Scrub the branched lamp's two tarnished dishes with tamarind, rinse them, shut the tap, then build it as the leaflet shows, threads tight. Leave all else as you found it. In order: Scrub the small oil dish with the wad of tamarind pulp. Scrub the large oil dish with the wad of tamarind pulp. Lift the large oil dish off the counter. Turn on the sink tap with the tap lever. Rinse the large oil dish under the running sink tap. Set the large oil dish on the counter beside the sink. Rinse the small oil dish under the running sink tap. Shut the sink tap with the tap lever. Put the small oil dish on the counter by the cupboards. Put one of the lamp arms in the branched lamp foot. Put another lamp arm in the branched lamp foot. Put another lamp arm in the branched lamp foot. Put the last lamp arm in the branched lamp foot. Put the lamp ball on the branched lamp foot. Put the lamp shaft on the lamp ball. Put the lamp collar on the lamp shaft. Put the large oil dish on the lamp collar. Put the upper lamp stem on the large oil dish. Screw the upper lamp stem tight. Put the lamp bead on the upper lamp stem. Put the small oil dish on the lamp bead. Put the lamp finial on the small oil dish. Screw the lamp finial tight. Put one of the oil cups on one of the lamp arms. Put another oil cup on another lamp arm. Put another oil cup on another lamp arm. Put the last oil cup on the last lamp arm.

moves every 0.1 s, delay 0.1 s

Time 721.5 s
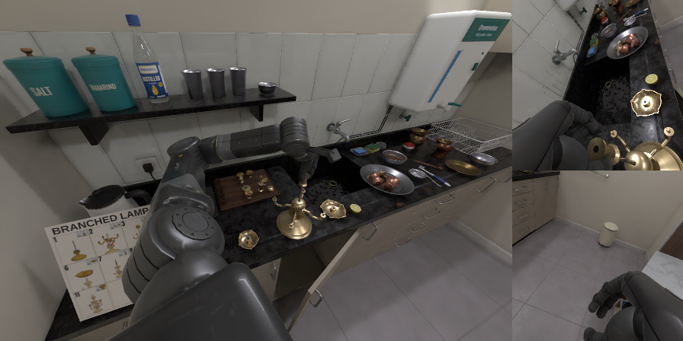C538 R621613091490594532595500530019t515530624i523564625m507564625r490540566l478539559e538556103 L539599365500600501437501423018t516470624i524438625m506436625r490457556l478459551e448571356 E557538

Lt500486496i499506499
hold
L500501501
L500509501
L500519501500499501500
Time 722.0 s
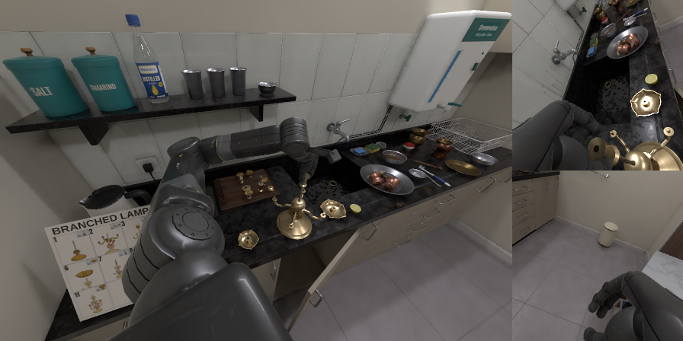C538 R621613091490594532595500530019t515530624i523564625m507564625r490540566l478539559e538556103 L539600365500600501437501423018t515470624i524438625m506436625r490457556l478459551e447572355 E557538

L501528501
L501532501
L500534501
L500533501
L500528501
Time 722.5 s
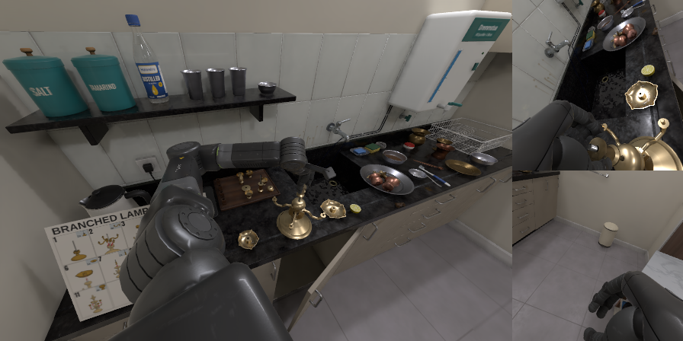C538 R621613091490594532595500530019t515530624i523564625m507564625r490540566l478539559e538556103 L539615365499600501437500422018t515470624i524438625m506436625r490457556l478459551e446575354 E557538

L500522501t500490497i499504499m500505498
L500513501t500497499i500501499m500502499
Lt500501500i500499500m500499500
Lt500501500i500499500m500499500
Lt500502500i500498500m500498500
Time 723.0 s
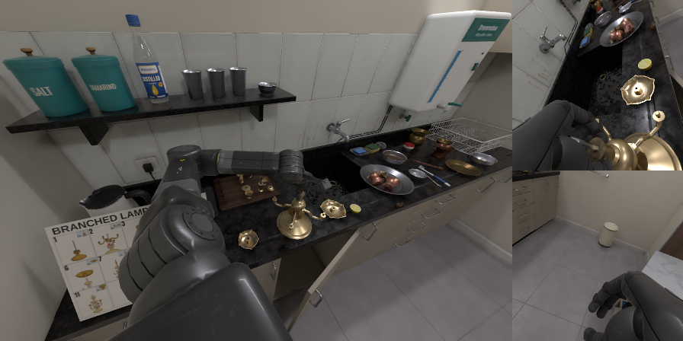C538 R621613091490594532595500530019t515530624i523564625m507564625r490540566l478539559e538556103 L539621365499600502437501422021t515472624i524436626m506434625r490457556l478459551e445576354 E557538

Lt500502500i500498500m500498500
Lt500505500i500493500m500494500r500501501l500501501
Lt500506500i500493500r500501502l500501504
Lr500502506l500501503
Lt500502500r500501504l501501506
